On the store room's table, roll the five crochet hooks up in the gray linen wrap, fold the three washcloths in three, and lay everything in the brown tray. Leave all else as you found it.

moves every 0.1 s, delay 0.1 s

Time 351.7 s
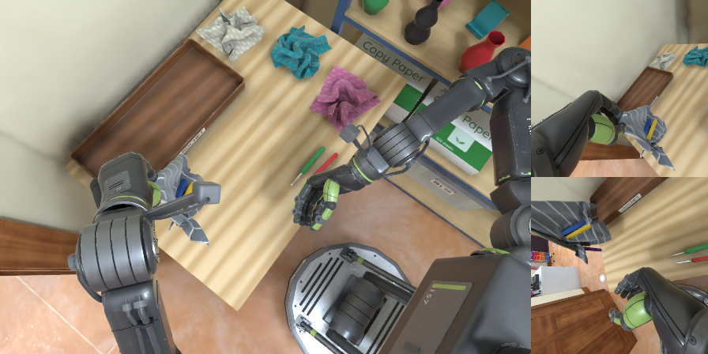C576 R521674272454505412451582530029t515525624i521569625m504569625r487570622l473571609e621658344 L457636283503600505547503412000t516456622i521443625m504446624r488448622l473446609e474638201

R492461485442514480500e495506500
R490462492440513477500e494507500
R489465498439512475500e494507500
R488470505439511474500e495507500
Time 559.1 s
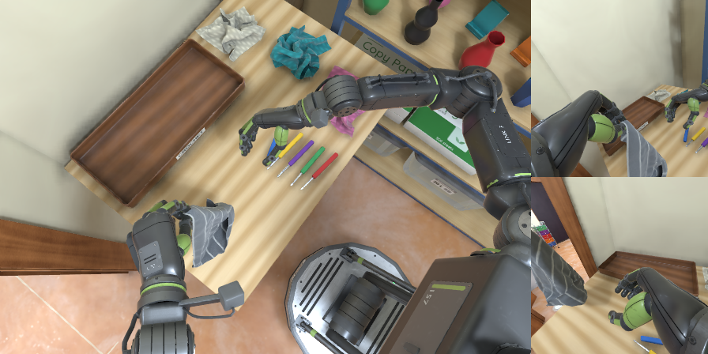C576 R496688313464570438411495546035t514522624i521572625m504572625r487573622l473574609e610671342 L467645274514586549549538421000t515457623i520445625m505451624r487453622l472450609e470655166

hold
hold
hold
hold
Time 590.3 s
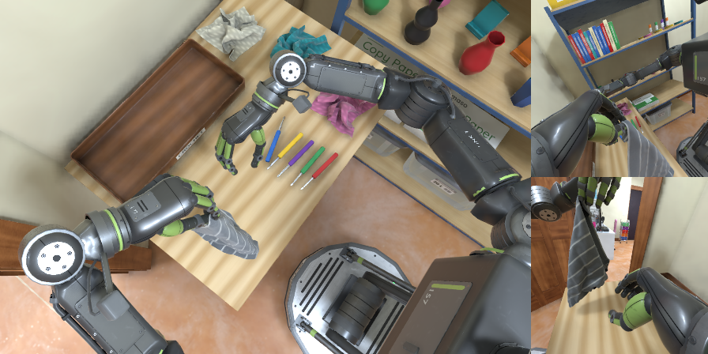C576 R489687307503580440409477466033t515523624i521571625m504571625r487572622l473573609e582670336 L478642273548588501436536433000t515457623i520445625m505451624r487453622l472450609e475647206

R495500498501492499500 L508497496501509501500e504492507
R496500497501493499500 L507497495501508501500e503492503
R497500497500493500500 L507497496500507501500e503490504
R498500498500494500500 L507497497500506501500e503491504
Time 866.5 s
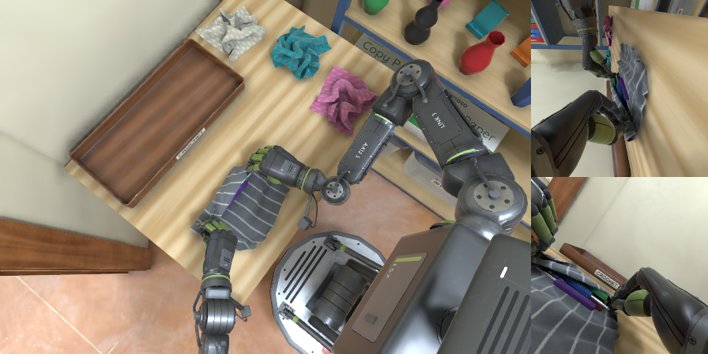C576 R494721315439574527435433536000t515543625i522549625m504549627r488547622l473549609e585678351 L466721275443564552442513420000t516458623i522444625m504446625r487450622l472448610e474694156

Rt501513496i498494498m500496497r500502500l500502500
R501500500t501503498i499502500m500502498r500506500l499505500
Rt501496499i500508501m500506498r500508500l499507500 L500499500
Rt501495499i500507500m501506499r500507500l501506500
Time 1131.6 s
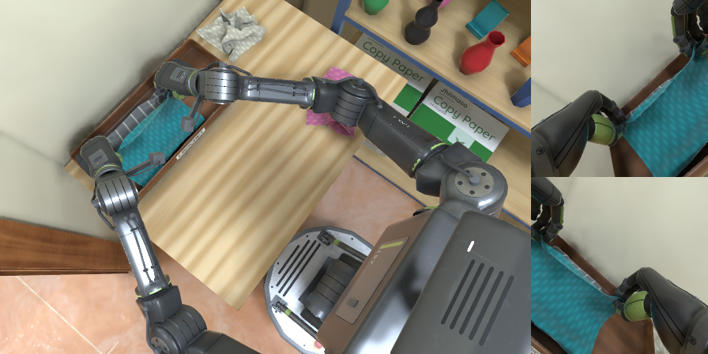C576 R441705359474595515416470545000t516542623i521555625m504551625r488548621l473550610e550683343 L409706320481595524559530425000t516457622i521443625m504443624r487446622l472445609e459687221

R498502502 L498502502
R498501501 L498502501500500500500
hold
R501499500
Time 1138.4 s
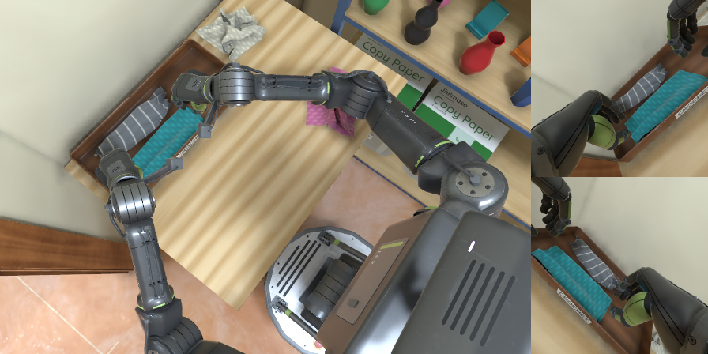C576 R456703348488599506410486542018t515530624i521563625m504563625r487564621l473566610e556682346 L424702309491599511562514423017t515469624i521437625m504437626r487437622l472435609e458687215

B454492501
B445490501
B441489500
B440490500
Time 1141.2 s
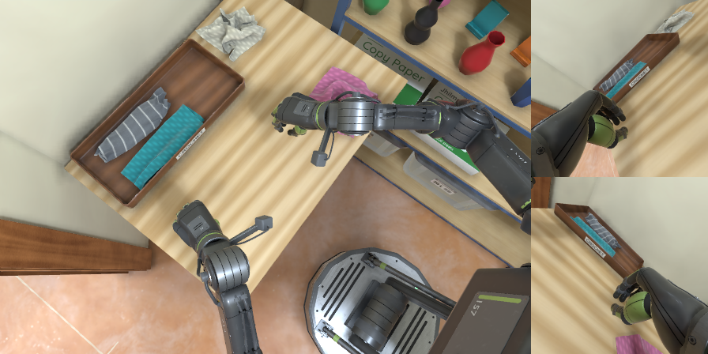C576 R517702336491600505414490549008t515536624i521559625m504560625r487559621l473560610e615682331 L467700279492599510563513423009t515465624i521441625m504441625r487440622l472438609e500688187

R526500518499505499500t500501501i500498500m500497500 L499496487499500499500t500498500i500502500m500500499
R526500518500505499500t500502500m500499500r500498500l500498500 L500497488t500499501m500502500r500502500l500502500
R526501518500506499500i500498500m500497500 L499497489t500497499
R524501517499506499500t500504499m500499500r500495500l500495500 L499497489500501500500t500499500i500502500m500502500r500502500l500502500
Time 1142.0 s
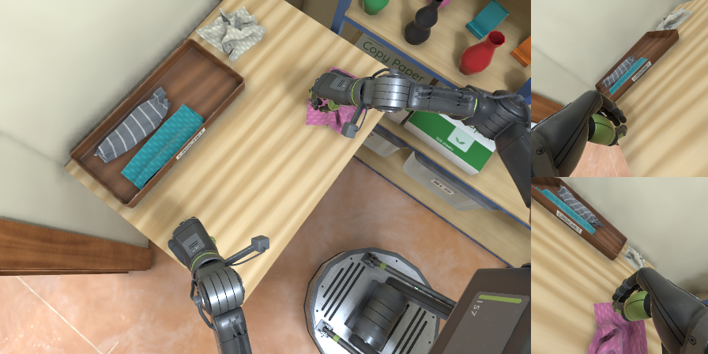C576 R537704351494600505422492562000t515541624i521553625m504553625r487552622l473553610e634681334 L466698270493599509562512422000t515460624i521446625m504445625r487445622l472444610e499688179

R514501512500504499500t500507498i500496498m500499499 L499498493t500499500i500501500m499500500
R511500509500503499500t501513495i499493497m500497498 L500498494t500493498i500503499m500502500l501501500
R506500504500502500500t501514495i499491497m500496499 L500499496t501488496i499506498m500503499
Rt501505498i499496499m500498500 Lt501485494i499508497m501504498
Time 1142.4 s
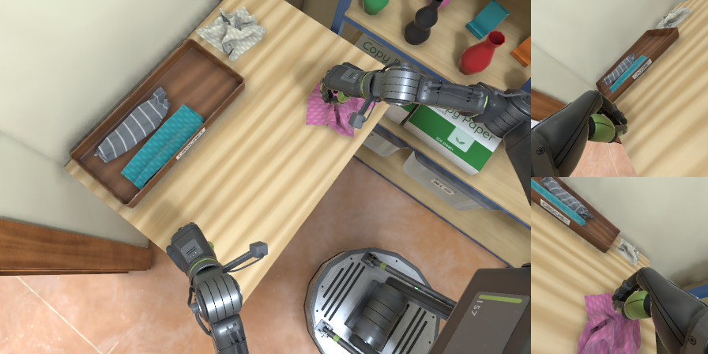C576 R542705356495600504425493566000t515543624i521552625m504552624r487551622l473553610e637680334 L465698268494599508562511422000t515459625i521448626m504447625r487449622l472447609e499687178

R500499499t501502499i500497499m500500501 Lt501494498i499505498m500501499
Lt501498499i500504499
Rt501503499
R499502499 Li500503499
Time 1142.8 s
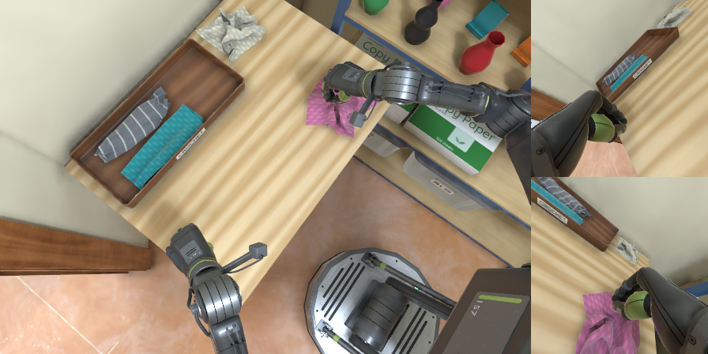C576 R543705356495600505426493567000t515542624i521552625m504551625r487551622l473553610e637680334 L465698267494599508562510422000t515457624i521448626m504448624r487449622l473447610e499687178

R497506498500499500500
R495511497
R494513498500499500500
R493515498500498500500
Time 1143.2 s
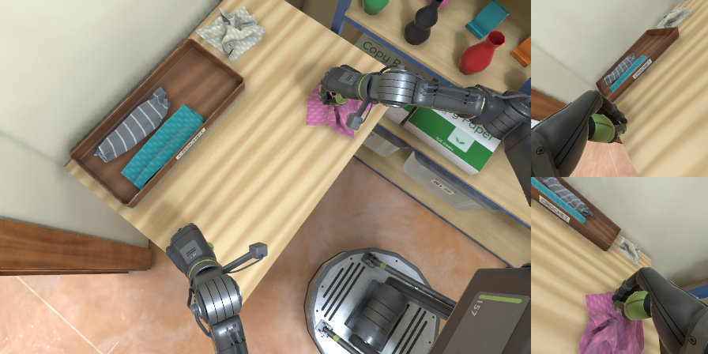C576 R541709356495600504425493566000t515542624i521552625m504551625r487551622l473553610e636681334 L465698268494599508562511422000t515458624i521448626m504449624r487449622l473447610e499687178

R494516497
R494517496501498500500
R494518496501498500500
R494518497500498500500
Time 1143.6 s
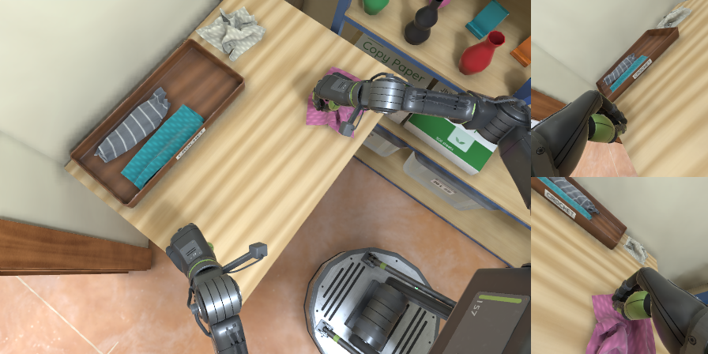C576 R538718355495600505423493563000t515542624i521552625m504551625r487551622l473553610e634685332 L465698268494599508562511422000t515458624i521448626m504449624r487449622l473447610e499687178

R495517496500498500500
R496515497500498501500
R497515497500498501500
R498512497500498500500
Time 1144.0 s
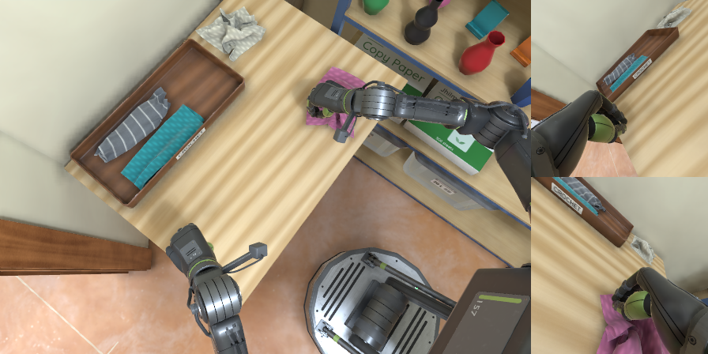C576 R536724354494600504421493561000t515542624i521552625m504551625r487551622l473553610e634688331 L465698268494599508562511422000t515458624i521448626m504449624r487449622l473447610e499687178

R498509497
R497505495500499500500t500503499 L500498498
R495501492 L500498497
R493499490501499500500t501508498i499494498m500498499r500496500l500496500 L501498496500501500500
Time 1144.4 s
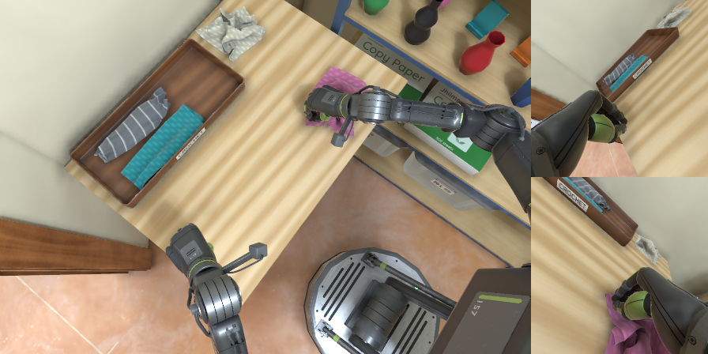C576 R534728353494600504420493560000t514543624i521552625m504551625r487551622l473553610e633689330 L465698267494599508562511422000t515458624i521448626m504449624r487449622l473447610e499687178

R493499489501499500500t502513495i499492497m500497498 L501499496
R492499488500499500500t502513495 L500498495
R491499487500499500500i499492497e491500500 L500498495
R490499486500498500500 L501498495
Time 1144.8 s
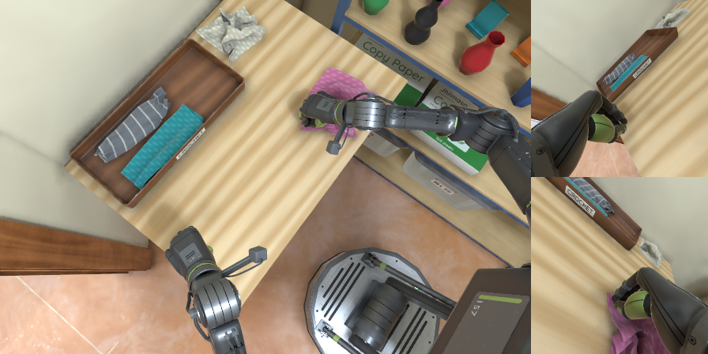C576 R530728347495600504419493558000t514545623i521552625m504551625r487547622l473549610e629690329 L465697266494599508561510421000t515458624i521448626m504449624r487449622l473447610e499687176

R489499485 L501498495500501501500
R488499485500498500500 L500497495
R488499484500498500500 L500498494501501500500
R487499483500498500500 L501498494
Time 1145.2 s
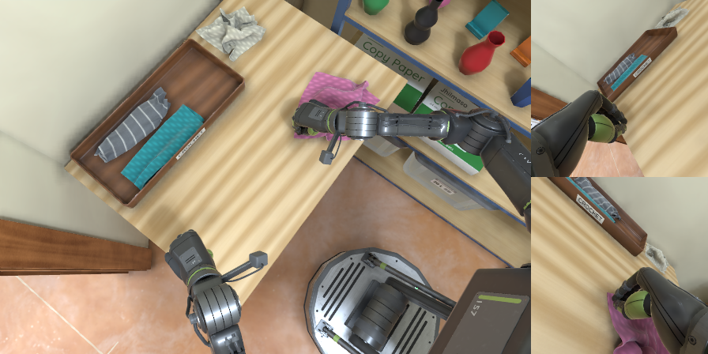C576 R525728341494600504417493556000t514545623i521552626m504551625r487547622l473549610e624692328 L465697264493599509560511421000t515458624i521448626m504449624r487449622l473447610e499688174

R487499483500498500500 L501498494500501500500
R486499482500498500500 L501498494500501500500
R486499482500498500500 L501498494500501500500
R485499481500498500500 L501498494
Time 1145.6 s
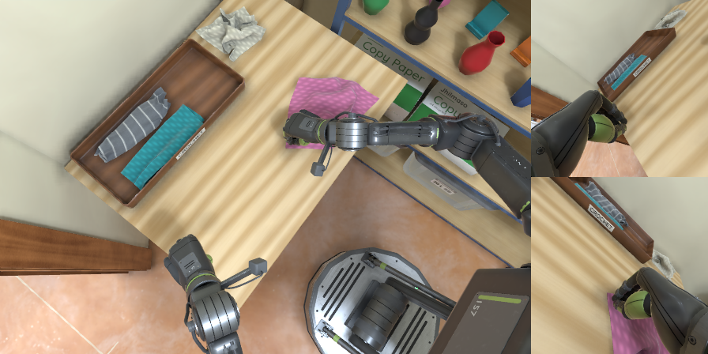C576 R520728335495600504416493554000t514545623i521552626m504551625r487547622l473549610e620693327 L465697262493599509559511420000t515458624i521448626m504449624r487449622l473447610e499688173

R484499481500498501500 L500497493500501500500
R484499481500497501500 L500497493
R484499481500497500500 L501497493501501500500
R483499481500497500500 L501497494
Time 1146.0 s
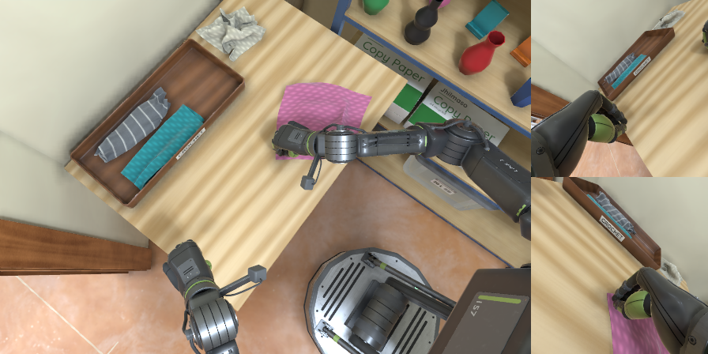C576 R513728327494600503414493551000t514545623i521552626m504551625r487547622l473549610e613694324 L465696259493599509558511419000t515458624i521448626m504449624r487449622l473447610e499687170

R482499481500497500500 L501497494500501501500
R482499482500498500500 L501498493500501501500
R482499482500498500500 L501498493500501500500
R482499482500497500500e481497491 L501498494500502500500
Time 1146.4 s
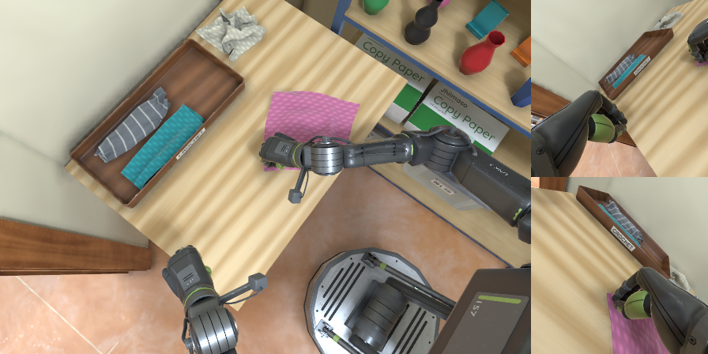C576 R505728319494600503412493548000t514545623i521552626m504551625r487547622l473549610e605695320 L465695256493599510557512419000t515458624i521448626m504449624r487449622l473447610e499687167

R482499482500497500500e482496491 L501497494
R482499483500497501500e482497490 L501497494
R482499483500497501500 L501497494501501500500
R482499484500497500500 L501497494
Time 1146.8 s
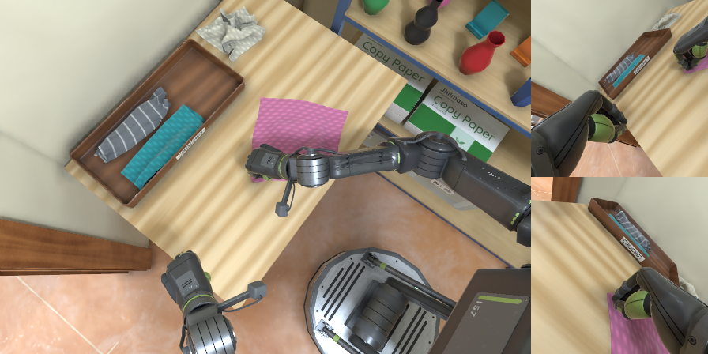C576 R496728311494600503410493543000t514545623i521552626m504551625r487547622l473549610e597694316 L465695254493599510555513418000t515458624i521448626m504449624r487449622l473447610e499687165

R481499484500497500500 L501497494500501500500
R481499485500497501500 L501498494
R482500486500497501500 L501498494500501500500
R483499488500497500500 L502497495
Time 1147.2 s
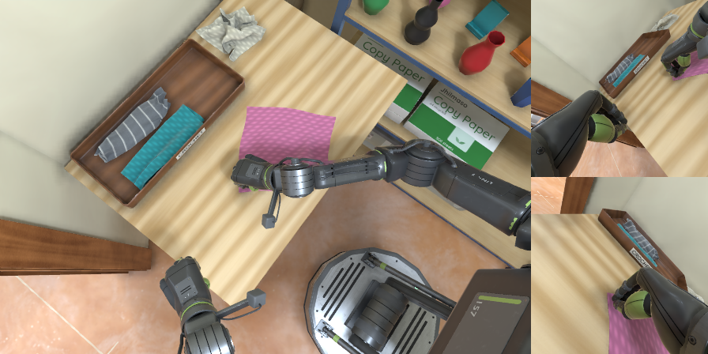C576 R487728304494600503408493539000t514545623i521552626m504551625r487547622l473549610e587692309 L465694251493599511554513417000t515458624i521448626m504449624r487449622l473447610e499687161

R483499488500497500500 L502497495500501500500
R483499489500497500500 L501498495
R484499490500497501500 L501498495500501501500
R485499491 L501498496
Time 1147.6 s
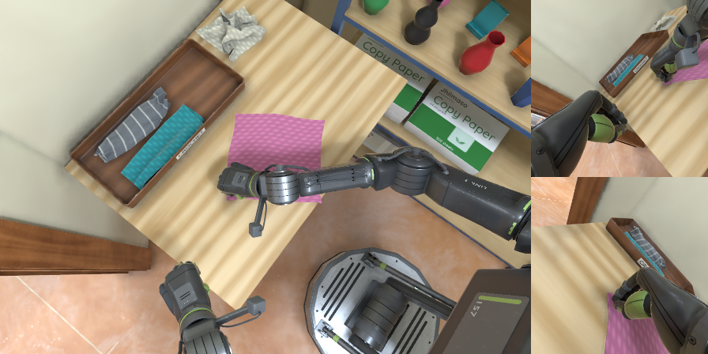C576 R480728300494600502407494535000t514545623i521552626m504551625r487547622l473549610e582690305 L465694249493599511553513416000t515458624i521448626m504449624r487449622l473447610e499686160

R485499491500498500500 L501497496500501500500
R486499492500497500500 L502497496
R487499493 L501498496
R489500494500498501500e489490492 L501498497501501500500
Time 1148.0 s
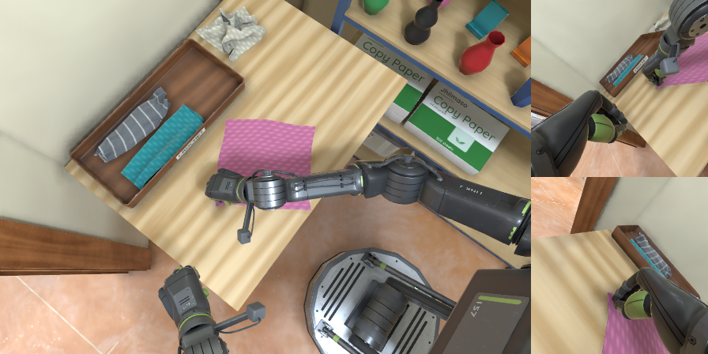C576 R472728296494600502405494532000t514545623i521552626m504551625r487547622l473549610e575686299 L465693247493599511552513416000t515458624i521448626m504449624r487449622l473447610e500686158

R490499494e490489493 L501498497
R492499496500498500500e490489493 L502498497
R493499495e491491493
R496499498e494494495
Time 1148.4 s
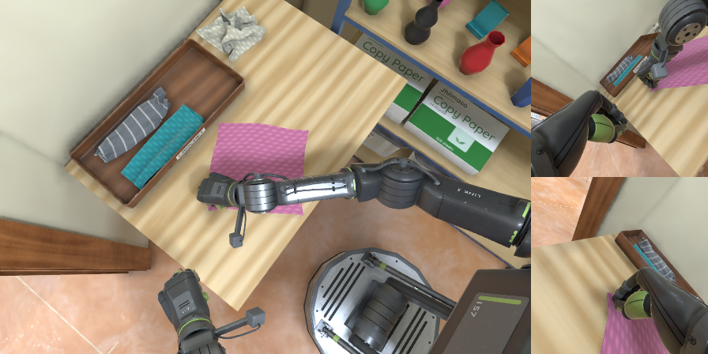C576 R468728294494600502405494529000t514545623i521552626m504551625r487547622l473549610e572682297 L465693246493599512551514415000t515458624i521448626m504449624r487449622l473447610e500686156

L501499500
hold
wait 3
R502500501 L502498501
R502500502
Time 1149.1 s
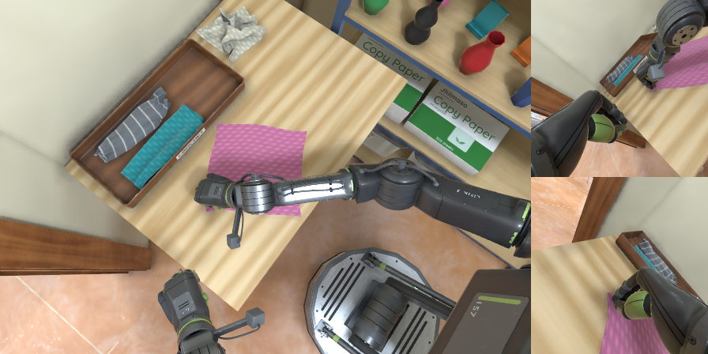C576 R468728293494600502405493529000t514545623i521552626m504551625r487547622l473549610e570681296 L464693246493599512552514415000t515458624i521448626m504449624r487449622l473447610e500686156

hold
hold
hold
R502496500t502510496i499493497r500501500 L506500502499499500500t500498499i500502499l500499500
R502491500t502502499i500498499m500501500r500505500l499505500e498493503 L510500505499497500500t500502500i500499500m500498501r500497500l500497500
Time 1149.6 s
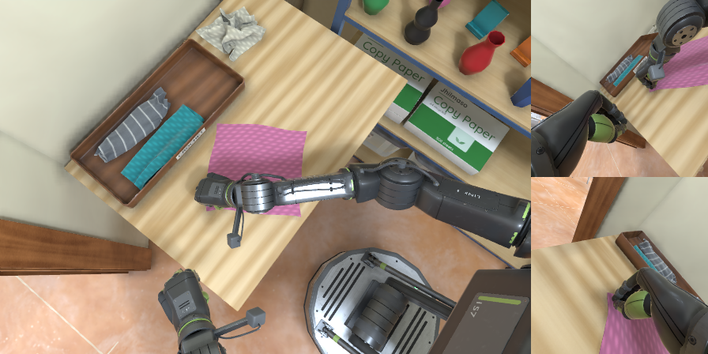C576 R468728294493600502405493529000t514545623i521552626m504551625r487547622l473549610e571681296 L465693246493599512552514415000t515458624i521448626m504449624r487449622l473447610e500686156

R502487501t501494501i500503500m500505501r500508500l499508500e498490505 L514501508499496500500t500505500i500496500m500495501r500494500l500495500
R502485502500500499500t501491501i500506500m500507501r500508500l499512501e497487504 L516501509499495500500t500508501i500493500m500493501r500492500l499492500
R504485502t501491501i500506500m500507500r500509500l500507500e498488505 L518502509498494499500l500494500
R506486505500500499500t500493501i500505500m500505500r500507500l500506499e501490508 L520502510498494499500t501506501i500495500m500495500r500495500l500494500
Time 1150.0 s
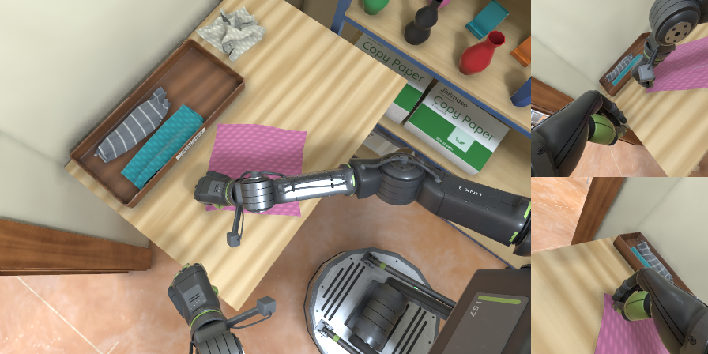C576 R468724294494600502405494529000t515540624i521555625m504555625r487554621l472557610e570678298 L469694249493599510556513418003t514462624i521444626m504444625r487444622l473442609e500687159

R512486511499499499500t500495500i500505500m500505500r500507500l500504499 L522502512498494499500r500497500
R518487516499499498500t500495500i500505500m500505500r500506500l500506500 L524504514498493498500t500504500i500496500m500495500r500496500l500496500
R523487520500498499500 L525504516498493498500r500497500
R526489522500498499500t500496500i500504500m500503500r500503500l500504500 L525504517498493499500t500504500i500496500m500496500r500496500l500496500
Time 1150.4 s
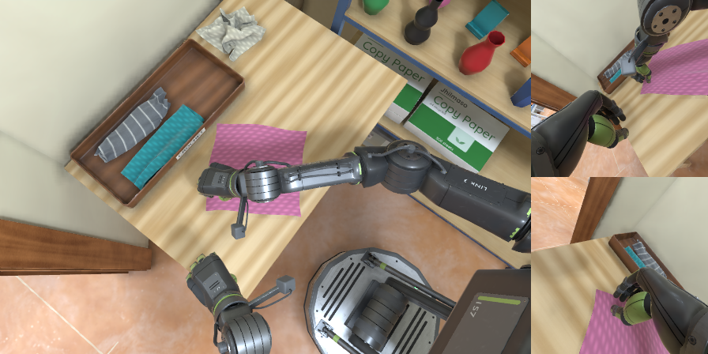C576 R472718298496600501404496528014t515532624i521562625m504562625r487562621l472564609e573675304 L478696253494600507564509424014t515468625i521439626m504439625r487439622l473436609e500689166

R529491524499498499500i500502500m500502500 L526505518498493499500
R529492523499498499500t500497500i500503500m500503500r500503500l500503500 L526506519498493498500t500504500i500496500m500497500r500496500l500496500
R529493524500498499500 L527506520498494498500
R530494525500498498500t500497500i500503500m500503500r500503500l500503500 L527506520498494498500t500503500i500496500m500496500r500496500l500497500
